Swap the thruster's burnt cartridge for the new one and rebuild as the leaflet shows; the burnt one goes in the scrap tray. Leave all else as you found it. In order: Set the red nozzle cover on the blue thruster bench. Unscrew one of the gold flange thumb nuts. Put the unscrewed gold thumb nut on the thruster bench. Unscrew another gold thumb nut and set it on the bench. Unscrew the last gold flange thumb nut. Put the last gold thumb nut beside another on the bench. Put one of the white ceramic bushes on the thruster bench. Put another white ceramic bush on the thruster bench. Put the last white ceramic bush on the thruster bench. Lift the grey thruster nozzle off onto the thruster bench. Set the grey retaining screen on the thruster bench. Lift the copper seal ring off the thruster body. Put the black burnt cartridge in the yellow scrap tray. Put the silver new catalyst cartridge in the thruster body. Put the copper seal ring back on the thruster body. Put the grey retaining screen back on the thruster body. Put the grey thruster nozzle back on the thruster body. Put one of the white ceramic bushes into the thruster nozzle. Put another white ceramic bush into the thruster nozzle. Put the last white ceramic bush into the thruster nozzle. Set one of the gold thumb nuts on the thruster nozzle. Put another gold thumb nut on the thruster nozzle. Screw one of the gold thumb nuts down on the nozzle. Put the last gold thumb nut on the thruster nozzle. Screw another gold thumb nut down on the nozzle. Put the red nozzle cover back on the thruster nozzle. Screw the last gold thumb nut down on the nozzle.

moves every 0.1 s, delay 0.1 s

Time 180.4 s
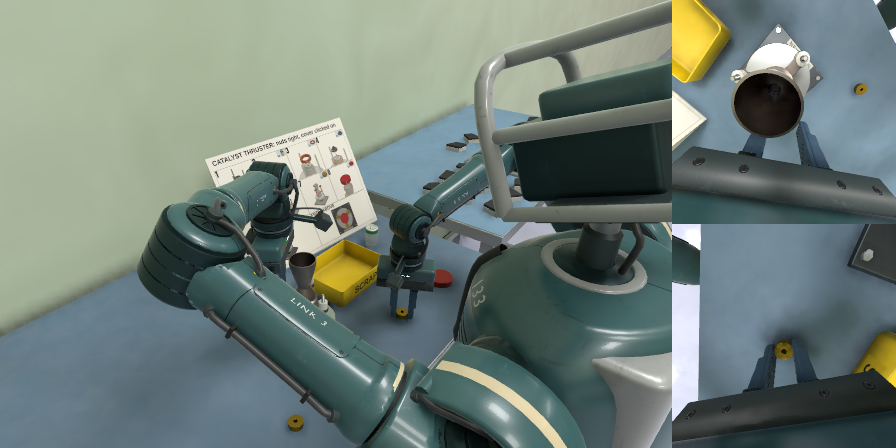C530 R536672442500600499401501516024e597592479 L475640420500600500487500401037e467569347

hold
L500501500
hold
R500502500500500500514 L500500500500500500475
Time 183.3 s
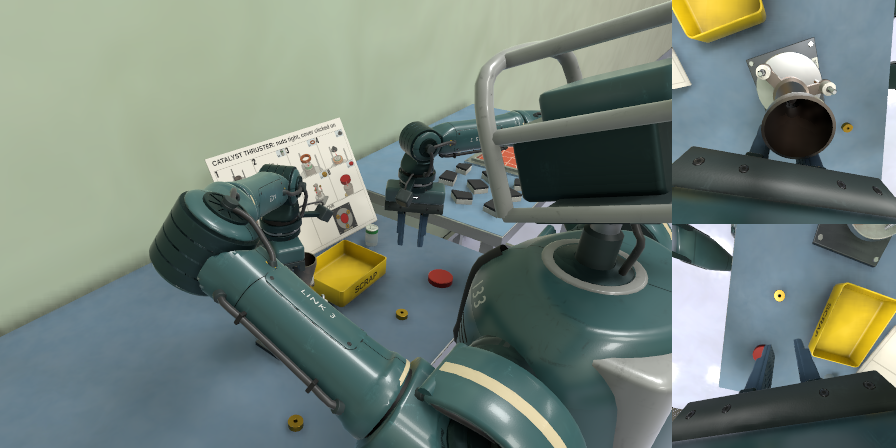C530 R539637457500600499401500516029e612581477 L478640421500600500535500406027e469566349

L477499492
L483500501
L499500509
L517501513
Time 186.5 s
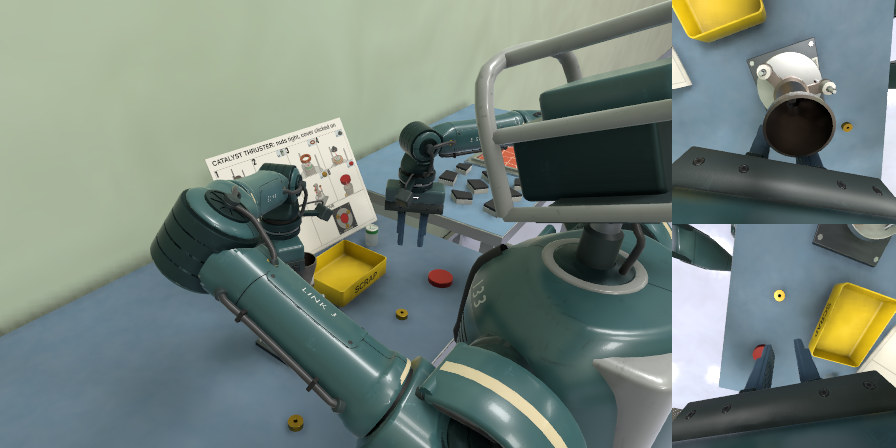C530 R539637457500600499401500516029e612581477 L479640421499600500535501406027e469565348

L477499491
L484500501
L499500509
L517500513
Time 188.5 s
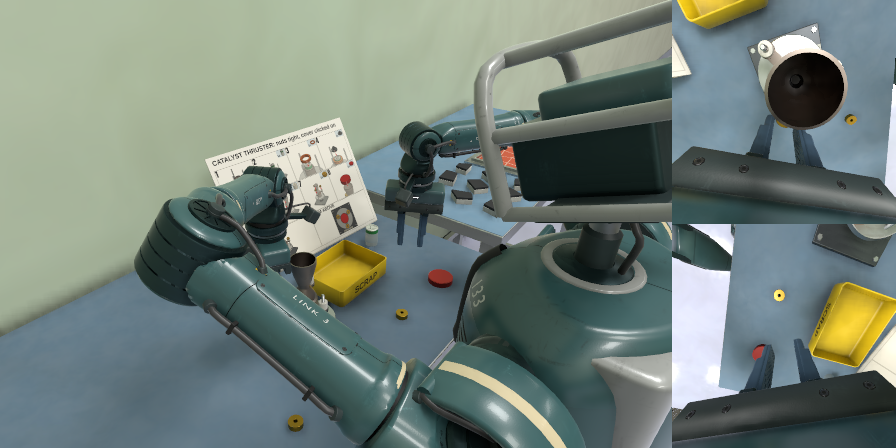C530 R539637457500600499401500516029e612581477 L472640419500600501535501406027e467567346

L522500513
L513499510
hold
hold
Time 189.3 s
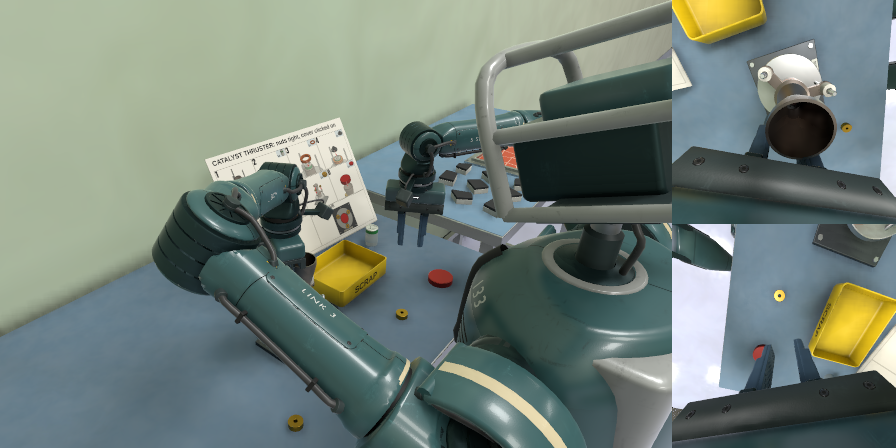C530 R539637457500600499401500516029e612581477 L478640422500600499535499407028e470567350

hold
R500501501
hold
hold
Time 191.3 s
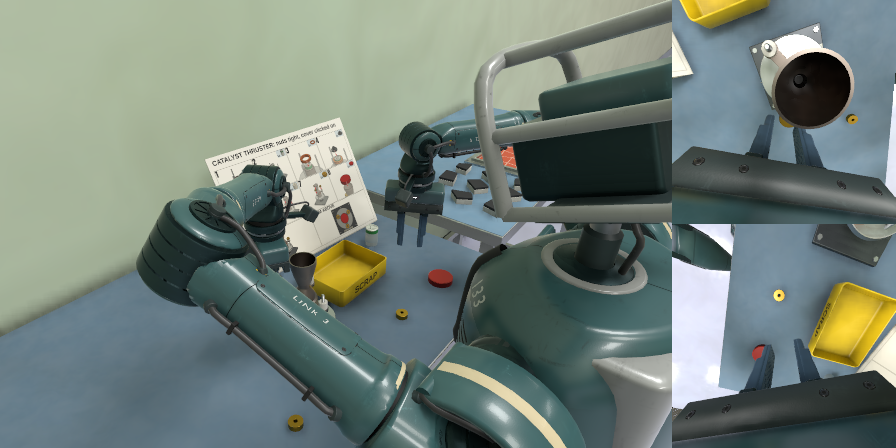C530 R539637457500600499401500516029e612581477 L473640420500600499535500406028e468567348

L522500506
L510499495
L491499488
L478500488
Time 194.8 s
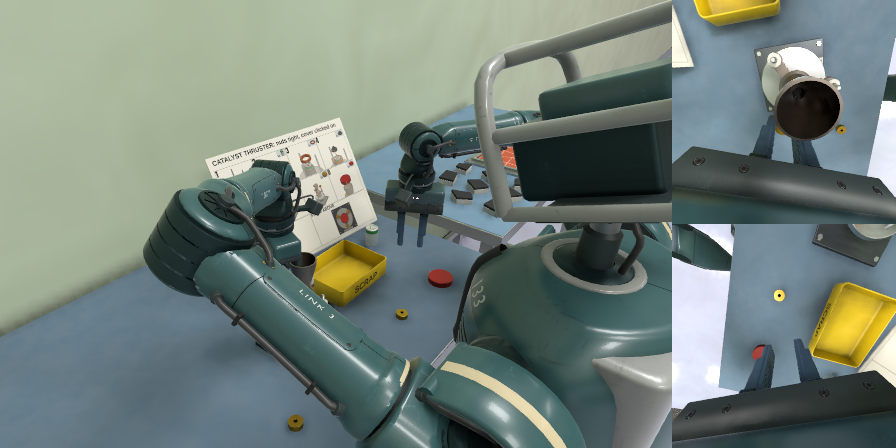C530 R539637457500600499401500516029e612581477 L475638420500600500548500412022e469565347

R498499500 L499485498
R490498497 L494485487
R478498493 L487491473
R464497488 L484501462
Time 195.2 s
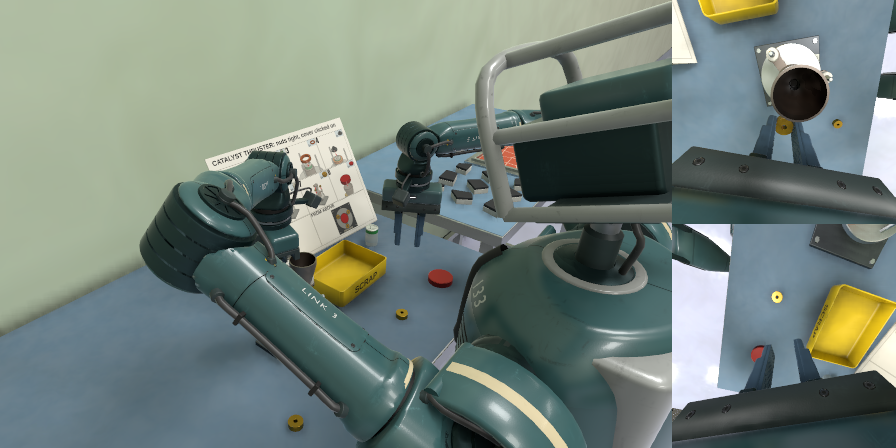C530 R535636456500600499401500516029e607580477 L473633415499600501548501412022e468561341

R454495485 L487510455499501500500
R449495483e446487492 L490516453499503500500e487500459
R448495482e446489488 L492520454500504500500e489503460
R449496480e448493485 L493524456500504500500e490507462
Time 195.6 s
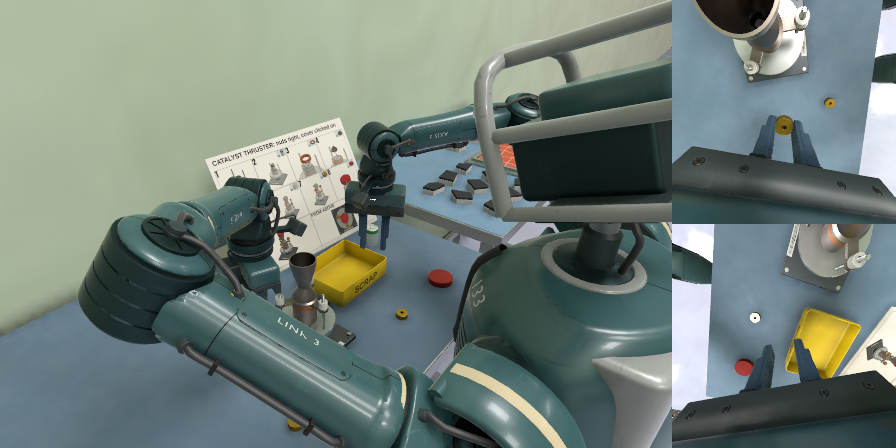C530 R514634449501600499401501516029e585575474 L468639396499600501545501411022e462562324

R450497479e450496482 L494527458499503500500e488517463
R451497477e451497479 L495531462499503500500e487525466
R454499476e455500477 L497536465500503499500e487531469
R466505479e466503481 L497541472500504500500e489532476
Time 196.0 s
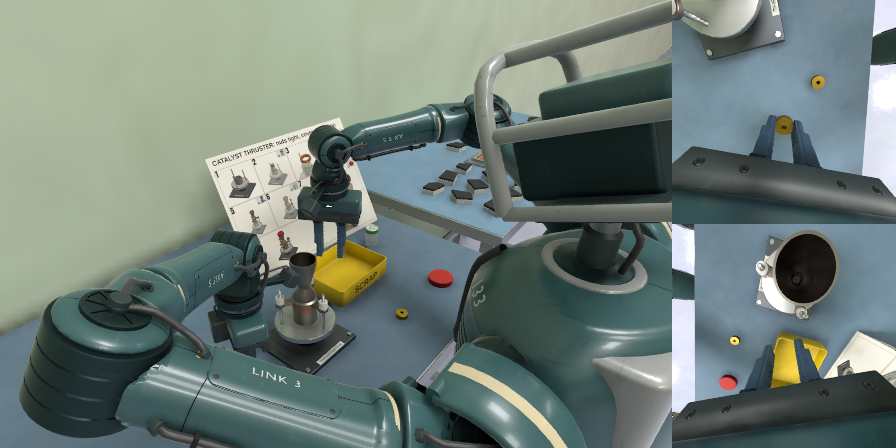C530 R494633439501600499401501516029e564574465 L466652380500600500540501409022e457571309

R480510484 L498543479500504500500e490533483
R492508493 L499536488500503500500e492529491
R497502498 L500526494500502500500
L500514498
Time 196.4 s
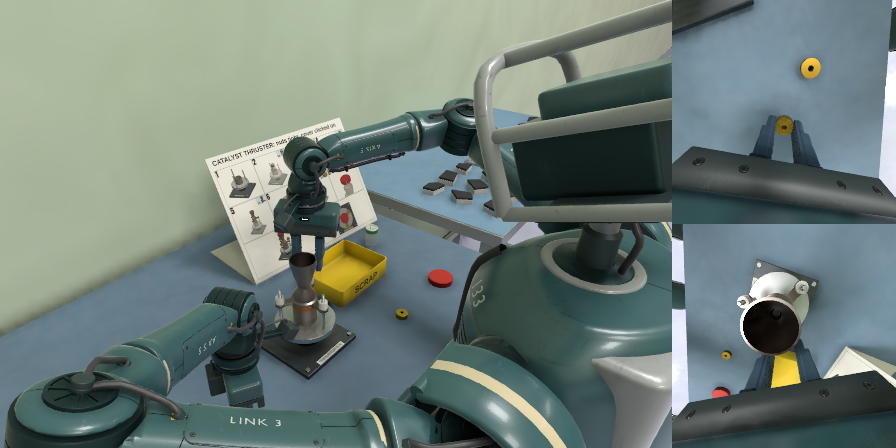C530 R488636435501600499401501516029e559575462 L466667373500600500536500407022e454583305

hold
L500500501
hold
R500501500
R500506501 L500502500
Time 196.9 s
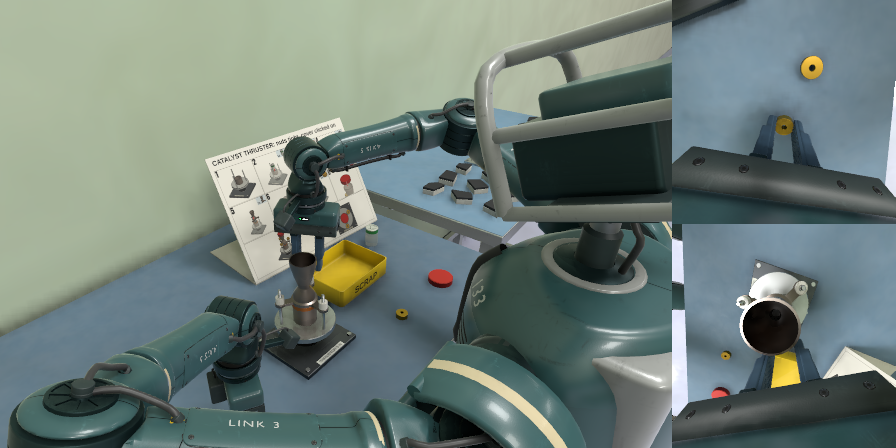C530 R488636435500600499401500516029e559575462 L466668373500600501536501407022e454583305

R500512501 L500505501
R501516501 L500506501
R501516501 L500506500
R500511501 L500505500
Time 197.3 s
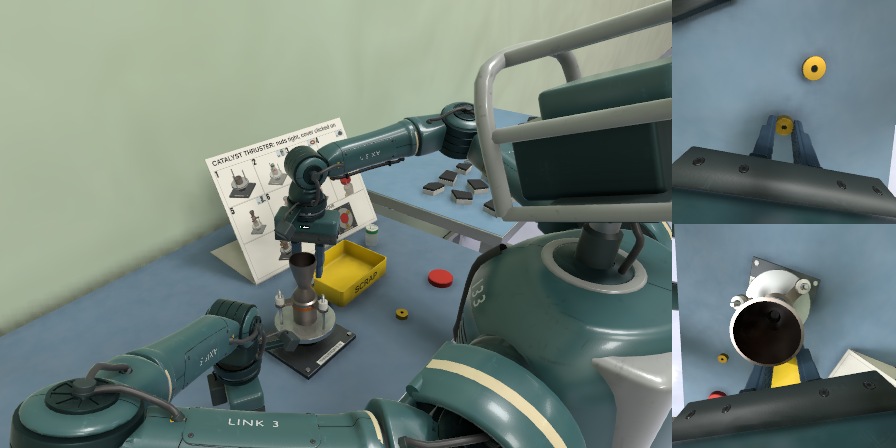C530 R488642435500600499401500516029e558578463 L466670373500600500536500407022e454584306

R500507500 L500503500
hold
L500501500
hold
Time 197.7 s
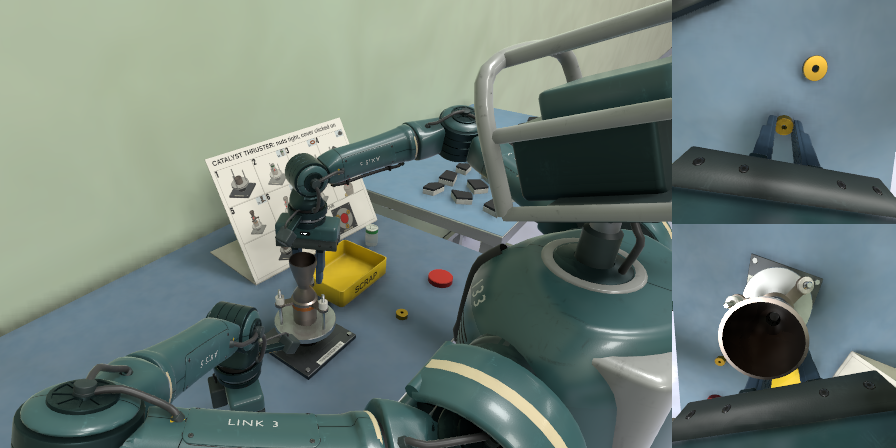C530 R489644435500600499401500516029e558579463 L466671373500600500536501407022e453585306

R499500500500500500481 L500501500500501500515
hold
L500501500500500500500
hold
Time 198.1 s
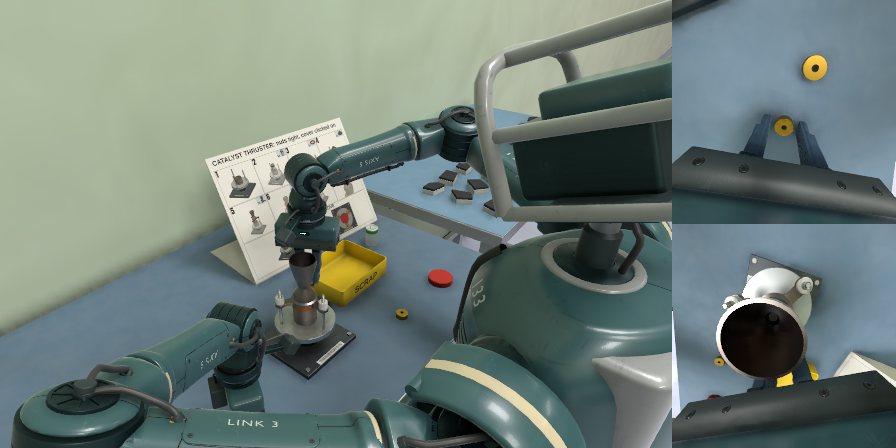C530 R488644435500600499401501516015e558579463 L466671373500600500535501406037e453585306

hold
R500500500
R500496500500500500494 L500496500
R500489500 L500489500
R500481500 L500487500
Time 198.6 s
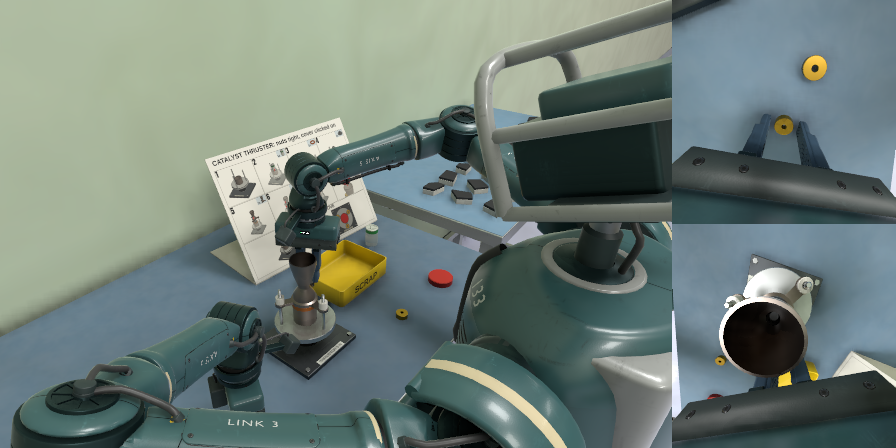C530 R488642435501600499401501516015e558578463 L466669373500600500536501407037e454584305

R500475499
R506477505 L500493501
R517484515 L500485502
R528495524 L501472507500500500491
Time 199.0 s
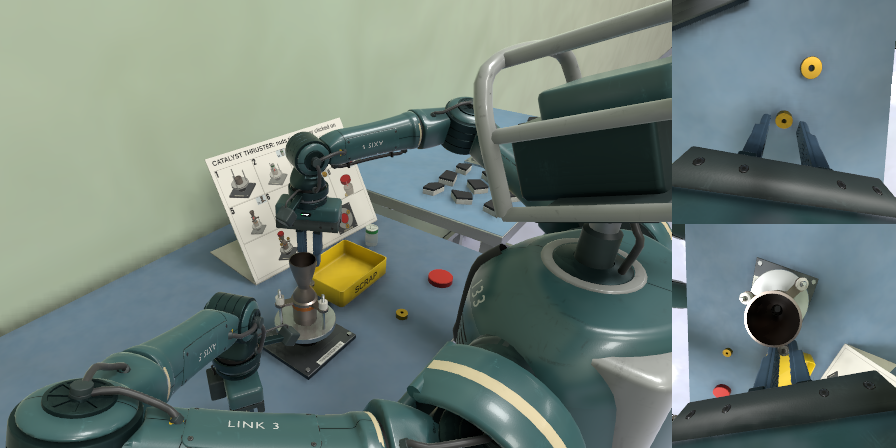C530 R490634436500600500401500516015e560575462 L466666374500600501536501407037e454583305

R537505527 L502462515
R541514525e541505521 L502458524e505478518
R541519523e542507518 L503460532
R541523522e541510516 L504464539
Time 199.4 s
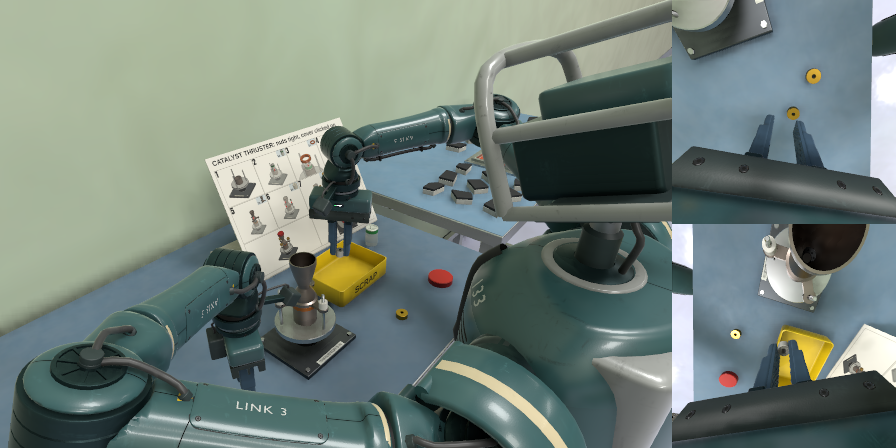C530 R508638448500600500401500516015e579576473 L467648383500600501535501407028e456574311

R539526520 L506471542
R537530518 L506474545
R534534516 L508478547
R530539513 L510482549
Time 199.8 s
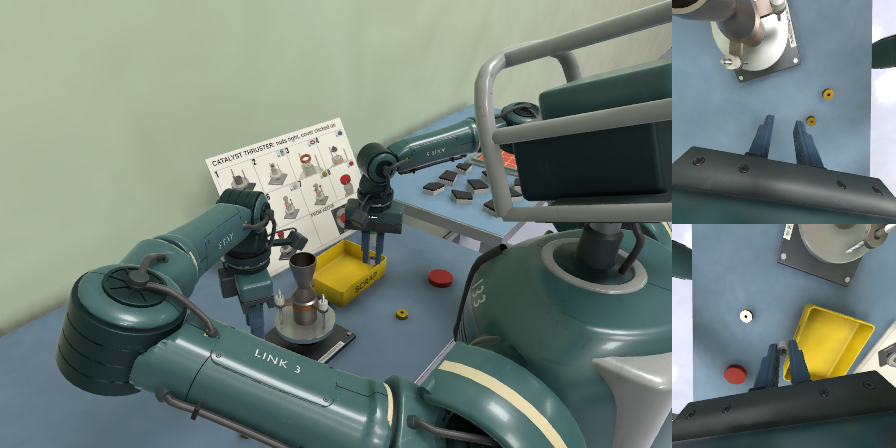C530 R522648455500600499401500516015e591581477 L469638399500600500536500407028e458570323

R523542510 L512488549
R515540507 L513495541
R508532504e503510502 L512503529e512501528
R503520501 L508506515
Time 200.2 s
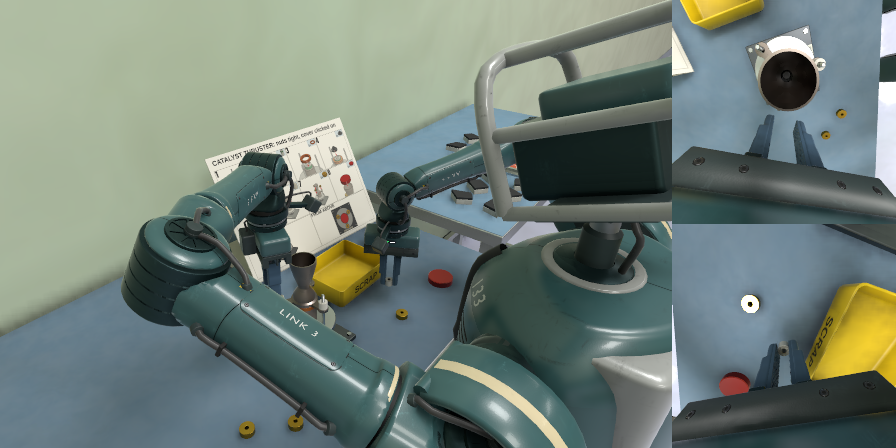C530 R531666459501600499401501516015e600590479 L474634419500600500535500406028e465570345

R500508500 L503504506
hold
hold
R500500500
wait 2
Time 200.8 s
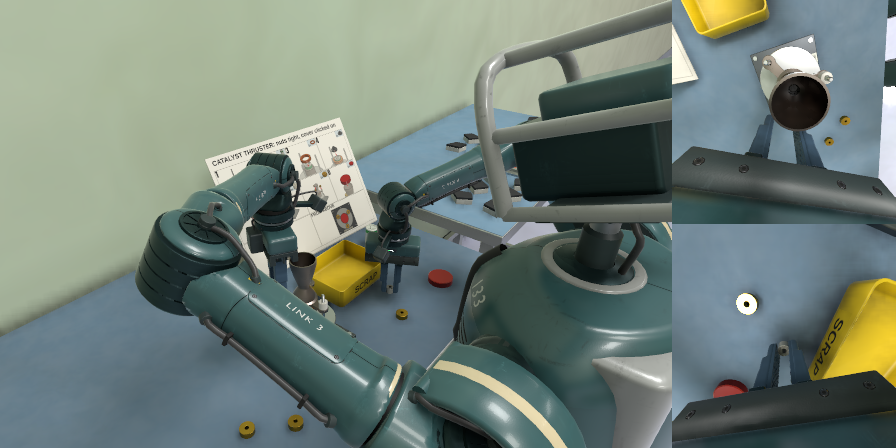C530 R531668459500600499401501516015e600590479 L475635421500600501536501407028e466570347

hold
R500502500 L500506499
R500505500 L500512499
R500507500 L500516499
R500506500 L500515500
R500505500 L501511500
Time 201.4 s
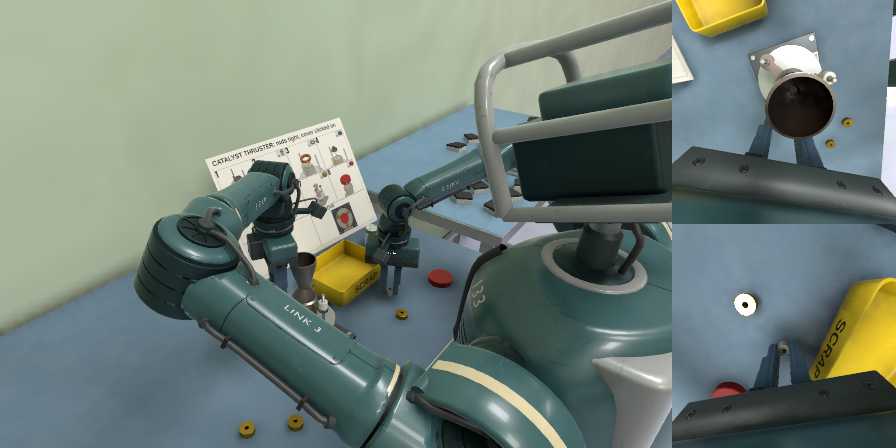C530 R531670459501600499401501516015e599591480 L475640420500600500535500407028e465572347

L501507500
R500502500 L500504500
hold
hold
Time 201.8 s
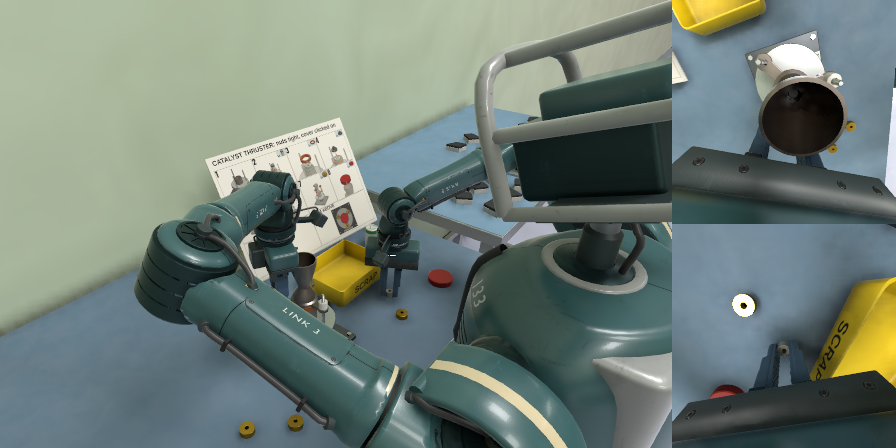C530 R531671459500600499401501516015e599592480 L476643420500600501535501407028e464573347

R500502500500500500515 L500500500500500500481
R500502500500500500514
hold
hold
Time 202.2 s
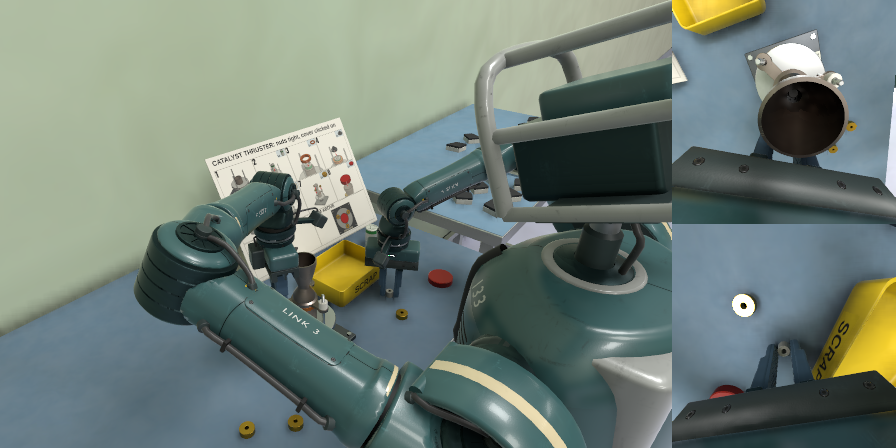C530 R531672459501600499401501516028e599592480 L475643420500600501535501407015e464573347

R500498500 L500498500
R500492500 L500492500
R500484500500499500500 L500485500500500500494
R499476498500494500500 L500478500
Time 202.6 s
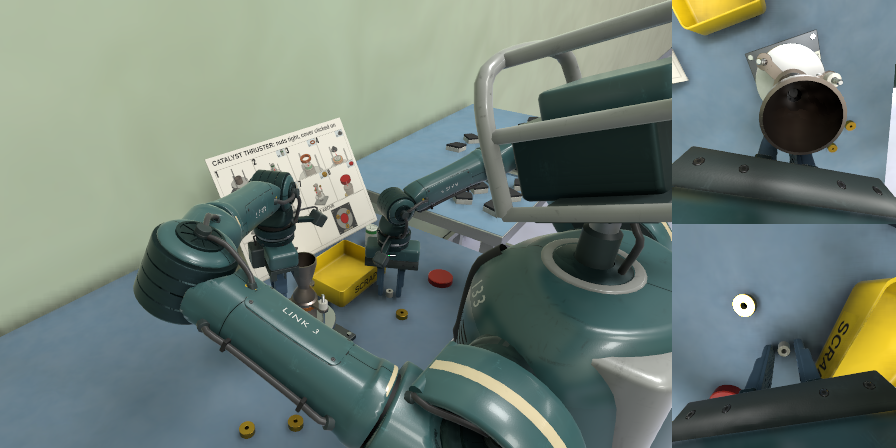C530 R531669459500600499401501516029e600591479 L475641420500600500535501407014e465572347

R497471494500489500500 L498476499
R493467488500484500500 L485481495
R489467483500482500500 L472490489500499500500
R485469478500481499500e482482495 L461504485500495500500e491503483
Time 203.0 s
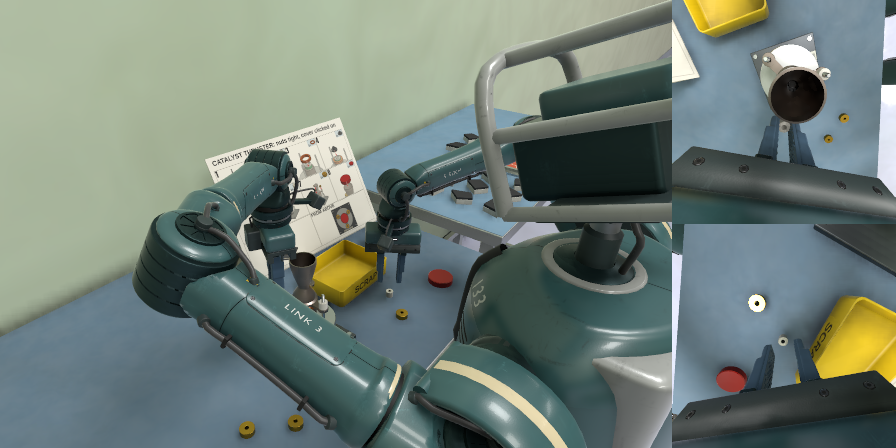C530 R529657456500600499400500498029e598586479 L472632419500600501536501407014e464570343

R483471474500480499500 L457516483500490500500e490507484
R481475472500480500500 L458525483500486500500
R480478471500481500500 L461531484500485500500
R479481470500481500500 L467536486500485501500
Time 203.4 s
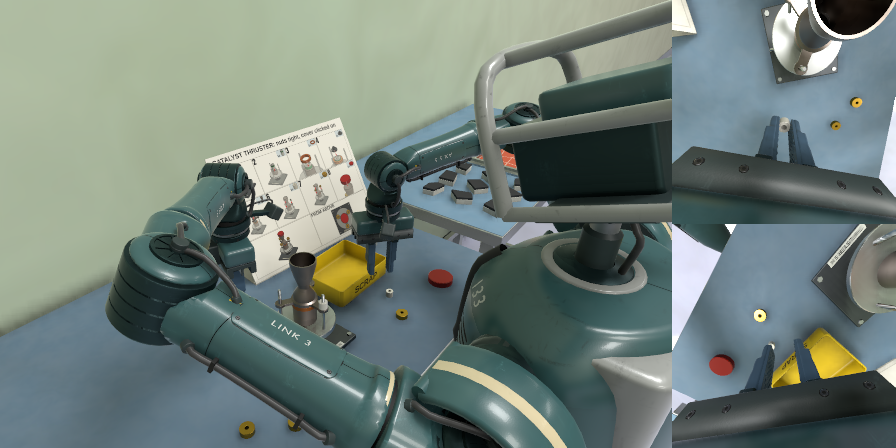C530 R521645445501600500405501470029e588579476 L454639412500600501550501413014e459575337

R478483469500480500500 L471540489500484501500
R477485469500480500500 L478545491500484500500
R476487469500481500500 L484546494500484500500
R474488469500481500500e466492483 L491539496500486500500
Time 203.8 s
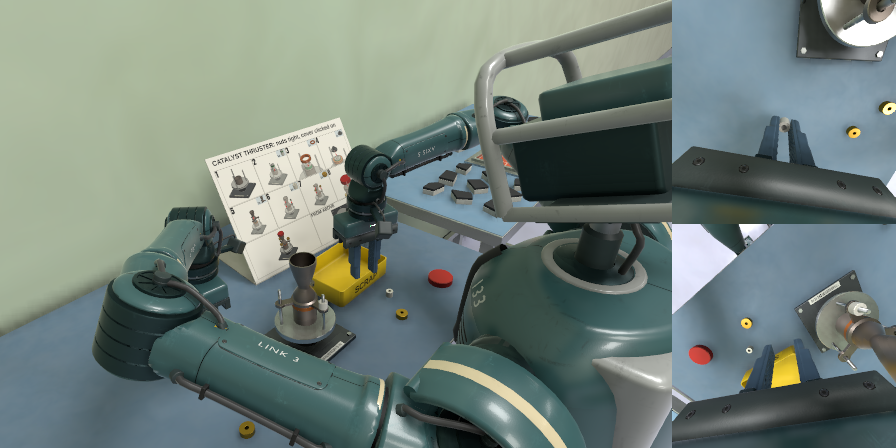C530 R512638432501600500417501444029e574576471 L443657407500600500568500427014e456584336

R473490470500481500500e466493481 L496528499500489501500
R472492472500484500500e467495480 L499514500500494501500
R473496475500488500500e470499481 L500505500
R479502484500493500500e479502486 L500500500
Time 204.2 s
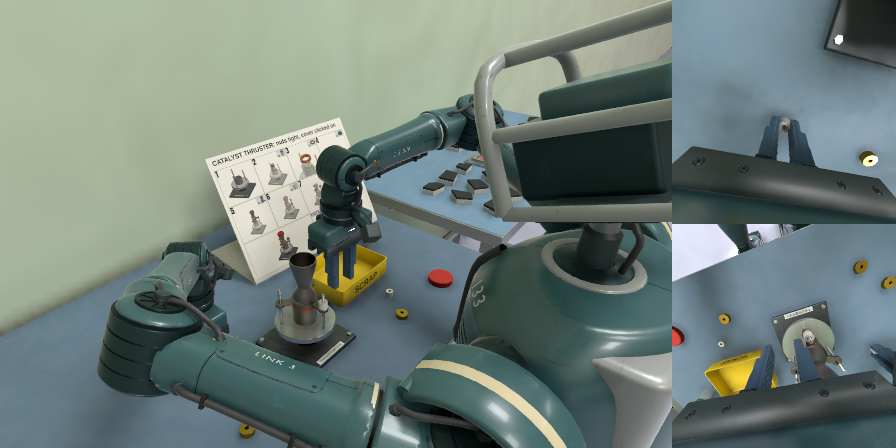C530 R502634421501600500432501426029e563574464 L441667406499600500577500437014e456587337

R487507493
R494506499
hold
hold
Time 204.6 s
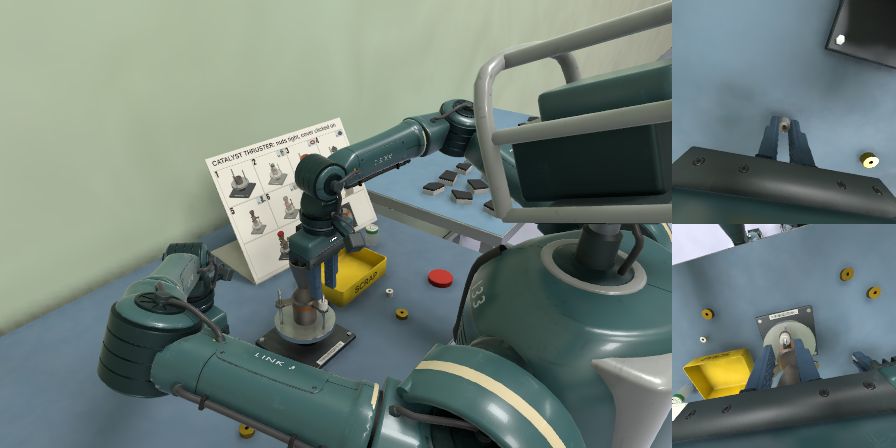C530 R496636417501600500437501422029e556575460 L441667406499600500577501437014e456588337

R500500500
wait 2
R500506500 L500503500
R500512500 L500505500
R500516500 L500507500
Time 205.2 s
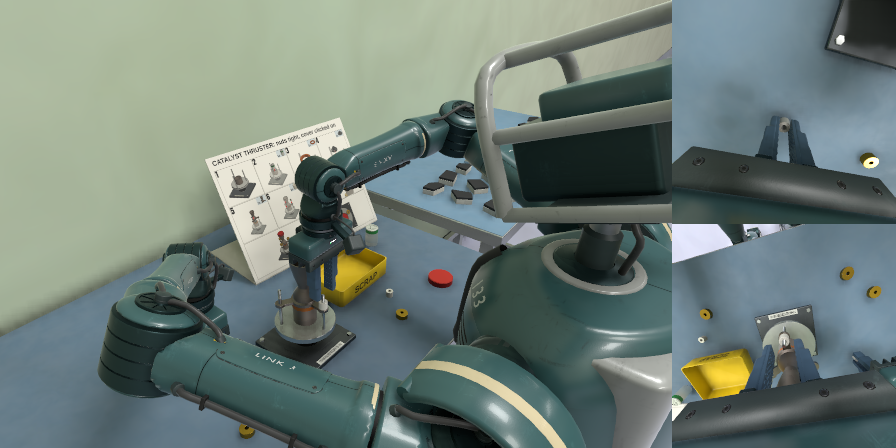C530 R495639417501600500437501422029e556576460 L442668406499600500577500436014e456588337

R500515500 L500506501
R500511500 L500505500
R499507500 L500503500
L500502500
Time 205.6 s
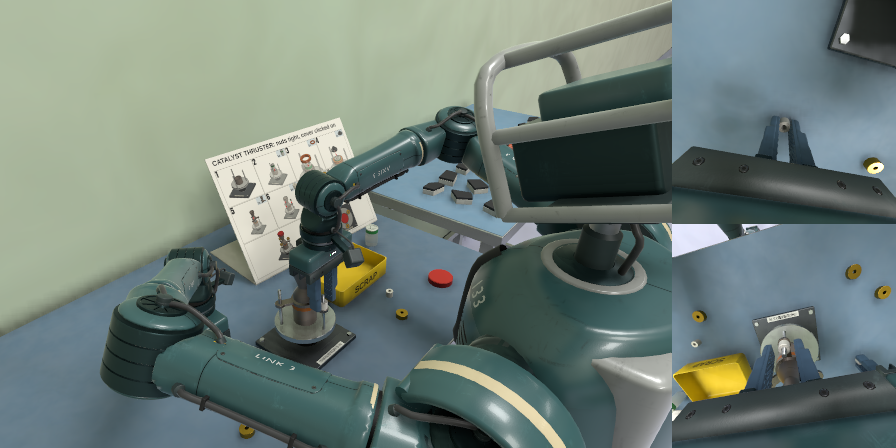C530 R495643416501600500437501422029e555578461 L442670406499600500577500436014e456589337

R500501500
hold
R500500501500500500481 L500500500500500500515
L500500500500500500514
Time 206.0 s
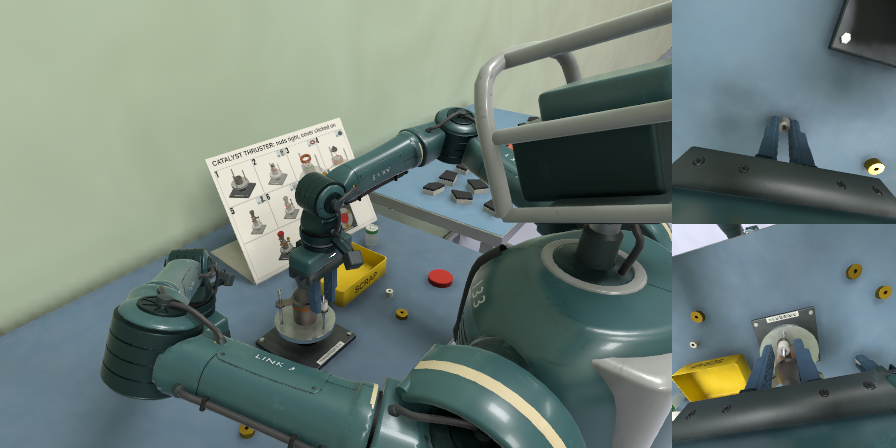C530 R495644417501600500437501422029e555579461 L442670407499600500577501437015e456589337

R500500500
hold
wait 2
R500499500500500500493 L500499500
R500493500 L500493500
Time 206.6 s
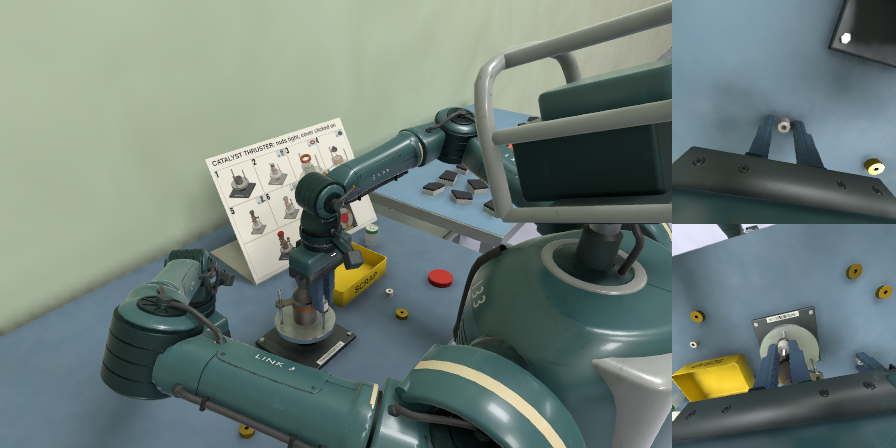C530 R495644417501600500437501422015e555579461 L442670407499600500577500436028e456589337

R500485500 L500486500
R500478500 L500482500500505500500e501490497
R503476501 L501480500500511500500e501489497
R515480505 L502478500500515499500e501489496
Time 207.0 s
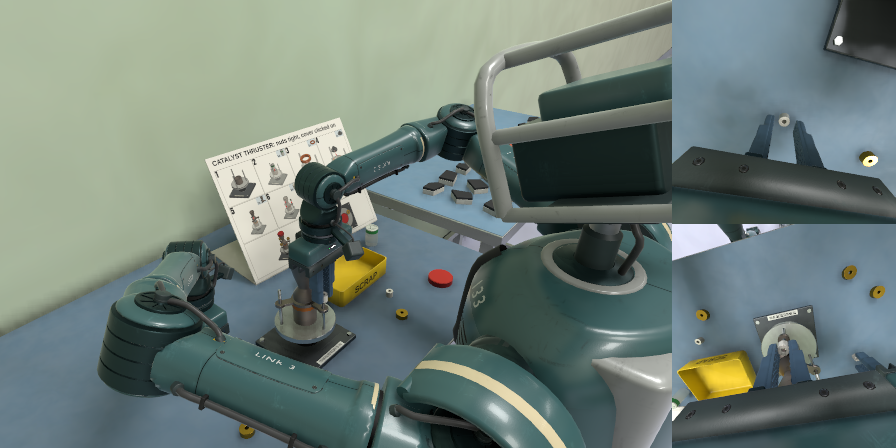C530 R495637417501600500437501422015e557575460 L441665407499600500574501433028e456586336

R530488511 L502475501500518499535e502488496
R539499518 L503474501500519500500e502488497
R543507525 L505473502500519500500e502489497
R543512528 L506474502500519500500
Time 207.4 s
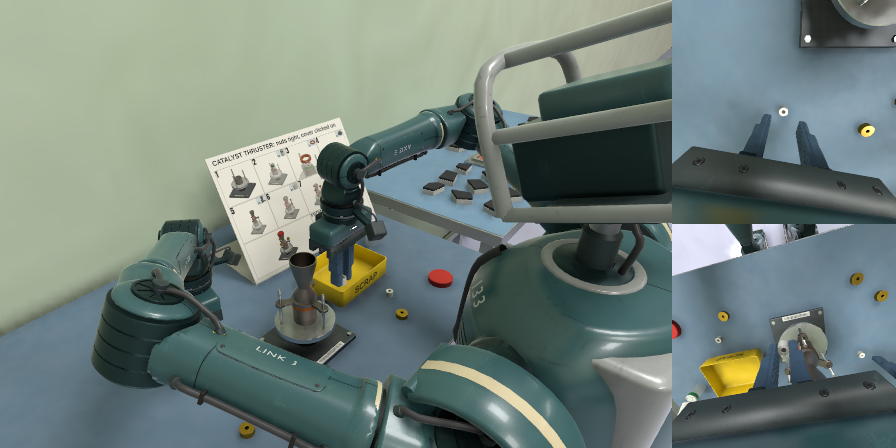C530 R506633421501600500437501422015e566573466 L442655407500600500557501418041e457582335

R542514529 L507474503500519500500
R541517530e549512518 L508475503499519500500
R540519530e550514515 L510476504499519500500
R538521529e548516511 L511477505500518500500
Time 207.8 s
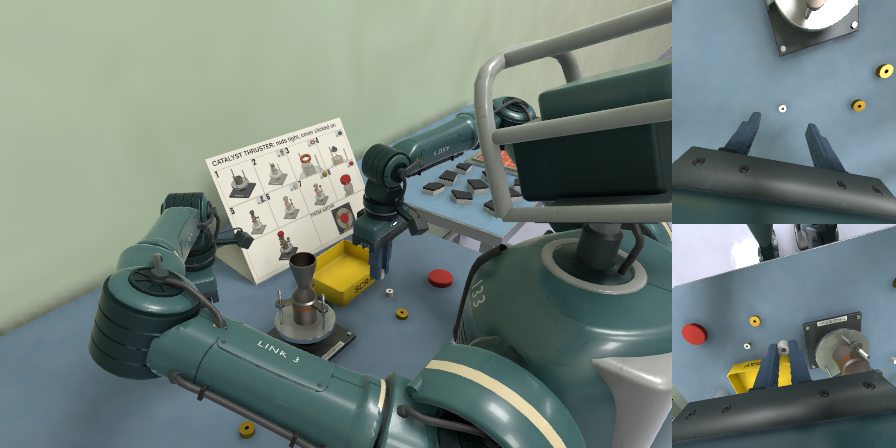C530 R526639435501600500437500422015e591580476 L446643408499600500529500404063e458577335

R537524529e548519508 L513477505500519500500
R535528529e546520504 L515478506500519500500
R532532527e542520501 L516479506500519500500
R527538523 L517481506500519500500
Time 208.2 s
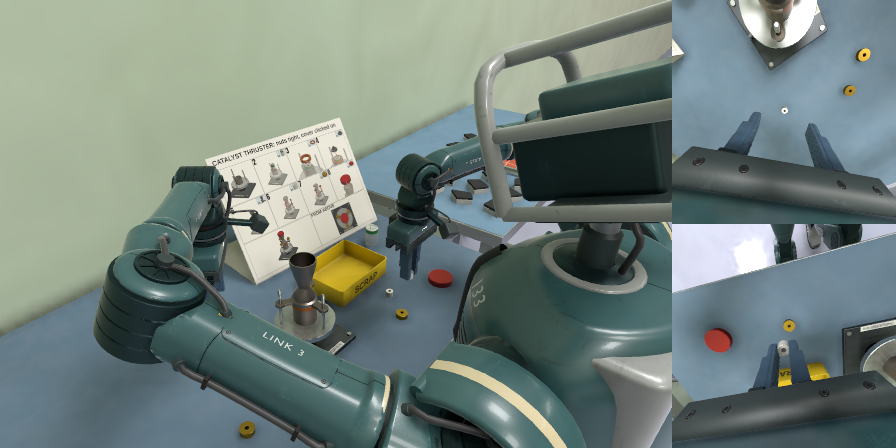C530 R539648446501600500437500422015e606586479 L451635410499600500505501400063e459574335

R522540519500500500504 L518482507500519500500
R514537513 L520484508499519499500
R506528506 L521485508499518499500
R501514502 L521487508500518500500
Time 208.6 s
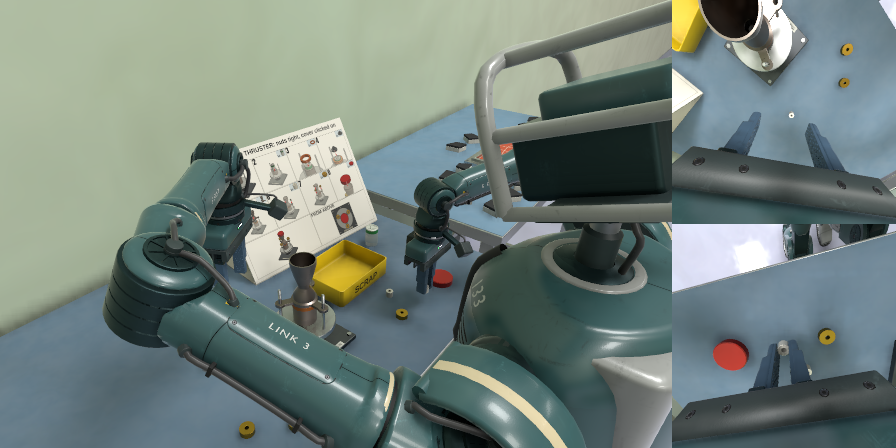C530 R549664454501600499437500422015e618594478 L458627413500600500477500403063e461571338

R500505500 L522489509500519500500
R500500500 L523490509500519500500
L523492509500519500500
L524493510500519500500
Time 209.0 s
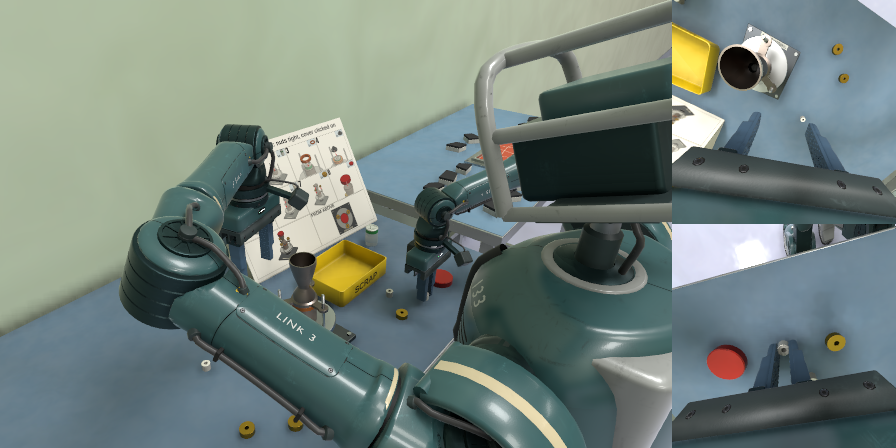C530 R549668454501600500437500422015e618596478 L468622417500600500451500413063e464569342

L525495510500519500500
L525497510500519499500e508496512
L524499509500518499500
L521501508500514500500
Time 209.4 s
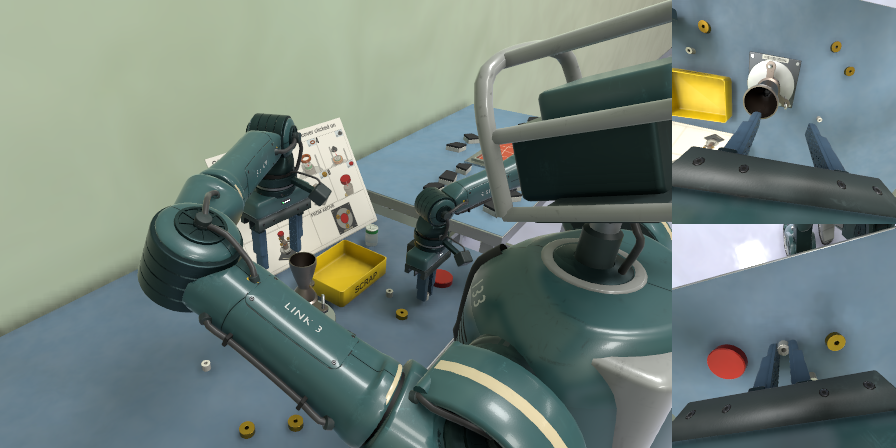C530 R549668454501600500437500422015e618595478 L478620421500600500429500430063e467568347

L517503507500509500500
L512505505500505500500
L506505503
L503504501
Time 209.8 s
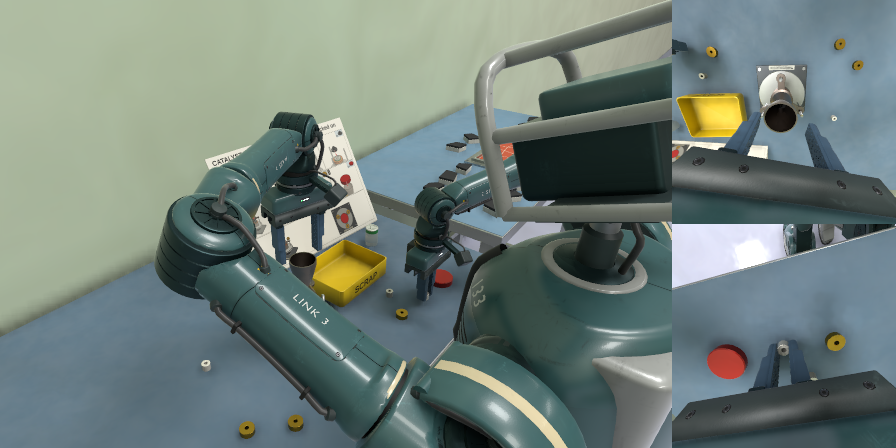C530 R549668454501600500437500422015e618595478 L486621424500600500419500442063e469568351

hold
hold
hold
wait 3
R500503500 L500505500
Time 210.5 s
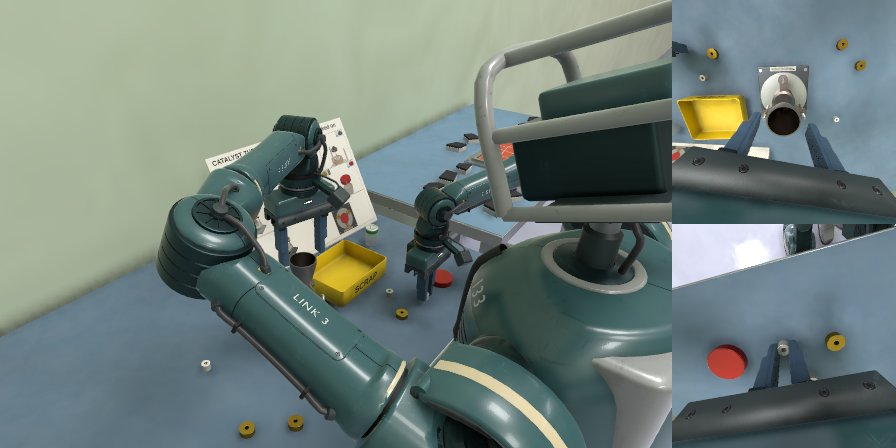C530 R549668454501600500437500422015e618595478 L486621424500600500419500442063e469568351

R500506500 L500511500
R500507500 L500515501
R500506500 L500514501
R500505500 L500510500
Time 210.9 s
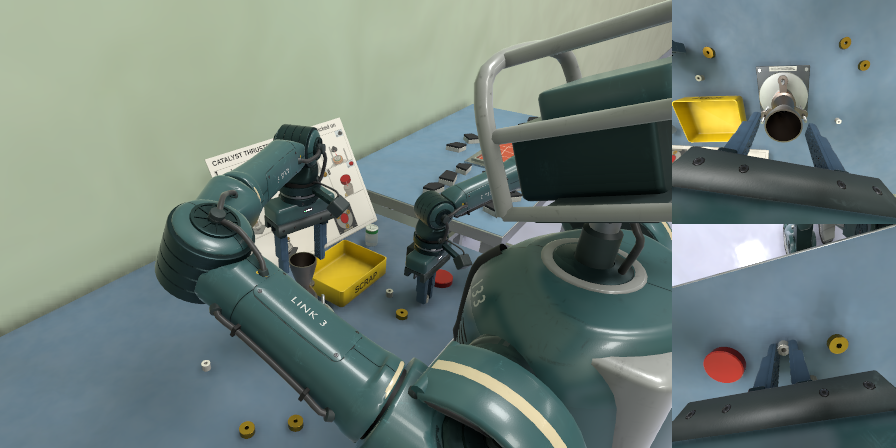C530 R549670454501600500437501422015e617596478 L486626425500600500419500442063e468570351

R500503500 L500506500
hold
hold
R500503500500500500515 L500500500500500500475
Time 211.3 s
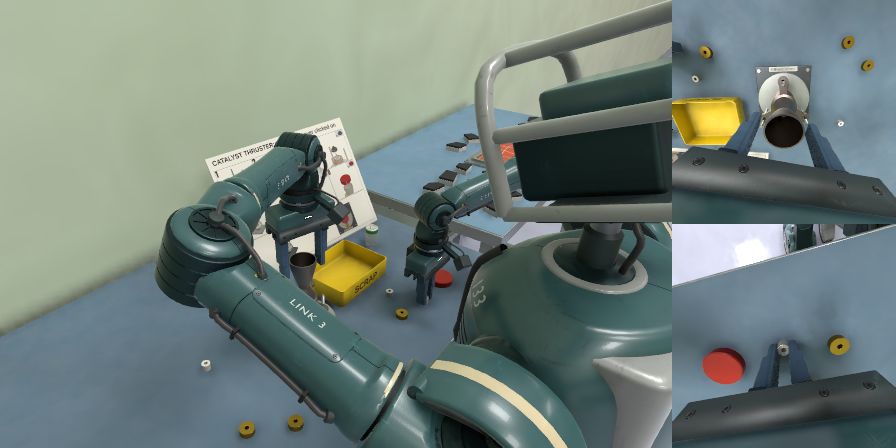C530 R549671454501600500437500422015e617596478 L486628425500600500419500442063e468572352

R500503500500500500514
hold
hold
R500499500 L500498500
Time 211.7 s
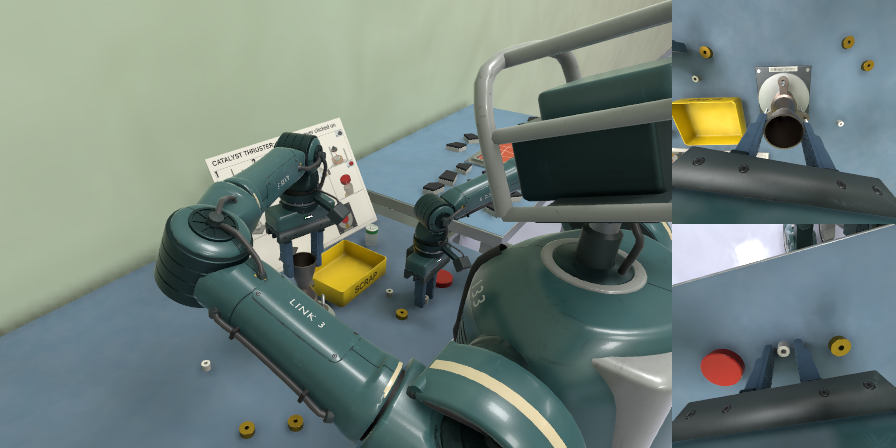C530 R549672454501600500437501422029e617597478 L486628424500600500419500442047e468572351

R500493500 L500491500
R500484499 L500482500
R497471498 L500474500
R493461496500500500496e496483499 L498471498
